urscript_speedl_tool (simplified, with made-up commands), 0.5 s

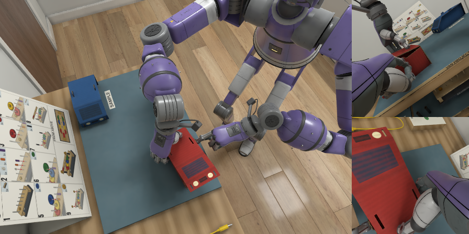R -23 790 316, 24 91 34, -52 42 -74, 69, tips 15 4 124, 21 89 125, 4 88 126, -13 88 122. L 112 840 344, -36 93 -11, 88 38 28, 0, tips 33 -78 95, 29 -108 122, 5 -40 64, -10 -37 59. Base. Camera 1671, -1 88 48, 100 2 0

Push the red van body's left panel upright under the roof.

right: speedl(in_tool([0.005, 0.000, 0.009, 0.18, -0.04, -0.09]), a=5)
right: rq_move(113)
right: set_thumb([0.000, 0.002, 0.000])
right: set_index([0.000, 0.000, 0.000])
right: set_middle([0.000, 0.000, 0.000])
right: set_ring([0.000, 0.000, 0.000])
left: speedl(in_tool([0.000, -0.002, 0.000, 0.00, 0.00, 0.00]), a=5)
left: rq_move(255)
left: set_thumb([0.000, 0.000, 0.000])
left: set_index([0.000, -0.002, 0.000])
left: set_middle([0.000, 0.000, 0.000])
left: set_ring([0.000, 0.000, 0.000])
set_base([0.000, 0.000, 0.000])
